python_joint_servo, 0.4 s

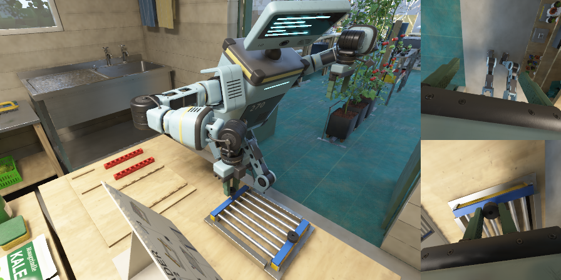R joints -47 91 74 121 89 -88 -151, 381 -444 86, 0 1 -100, -5 100 1, 29. L joints 148 46 -87 127 -59 97 -97, 352 175 275, 0 0 -100, 0 -100 0, 110. Torso joints 376. Base. Camera 782 -807 597, -70 50 -51, 59 81 -2
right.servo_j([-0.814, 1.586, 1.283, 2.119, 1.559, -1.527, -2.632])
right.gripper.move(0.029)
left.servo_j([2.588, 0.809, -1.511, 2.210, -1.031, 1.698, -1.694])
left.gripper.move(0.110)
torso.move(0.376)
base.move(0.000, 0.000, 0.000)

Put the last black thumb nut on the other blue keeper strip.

right.servo_j([-0.827, 1.591, 1.261, 2.117, 1.540, -1.496, -2.629])
right.gripper.move(0.018)
